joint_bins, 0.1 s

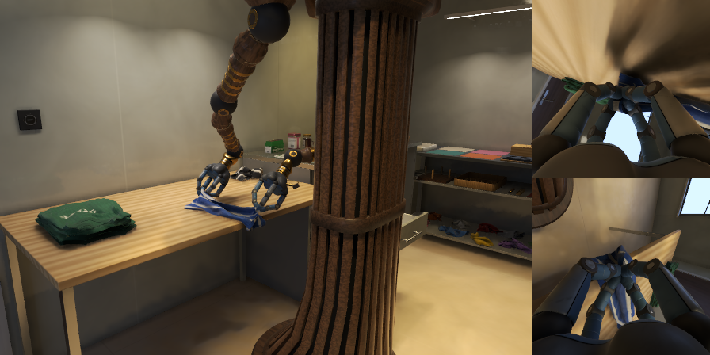R joints -80 -35 30 111 57 -47 -13, 323 50 846, 0 75 -66, 70 47 53, 1, tips 0 -11 173, 10 0 172, -2 9 172, -10 -2 172. L joints -11 58 -110 36 59 -97 133, 662 94 846, -1 76 -65, -33 -62 -71, 2, tips 0 11 175, 9 1 173, 1 -10 174, -10 3 174. Torso joints 550. Base. Camera -752 1102 1319, 68 -70 -22, -71 -70 0

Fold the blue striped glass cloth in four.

128 127 128 128 129 128 127 0 128 128 128 128 128 128 128 128 128 128 128 128 128 128 128 129 128 129 129 0 128 128 128 128 128 128 128 128 128 128 128 128 128 128 128 128
